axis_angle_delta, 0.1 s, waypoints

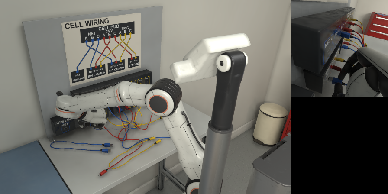R 673 133 46, 42 -5 -91, -2 -100 4, 1, tips 26 51 155, 26 81 157, 9 64 88, -15 62 79, -32 60 72. Base. Camera -317 573 772, 69 -55 -47, -62 -79 1

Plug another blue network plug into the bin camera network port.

position: 0.8 0.0 0.0; rotation: 0.50 -0.74 -0.46 0.1; gripper: 0.0; thumb: 0.2 1.2 -0.5; index: 0.2 -1.2 -0.7; middle: 0.0 0.0 0.1; ring: 0.0 0.0 0.0; little: 0.0 0.1 -0.2
base: 0.0 0.0 0.0
